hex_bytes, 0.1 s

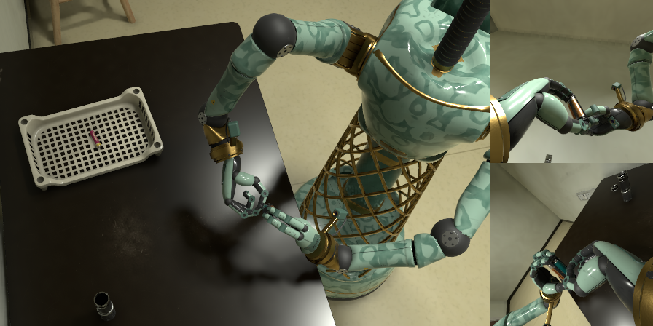R 125 1013 464, 87 17 -47, -49 49 -72, 0, tips 13 35 89, 17 41 91, 6 36 56. L 136 1006 455, -86 -17 48, 11 86 50, 49, tips 13 -8 105, 18 -69 105, 4 -70 105. Camera 1172, 8 87 48, 100 -9 0

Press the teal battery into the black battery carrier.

7F78037E6800800800FFF8008008008008008008008017ED800800800800800800940800800800800800800800800800
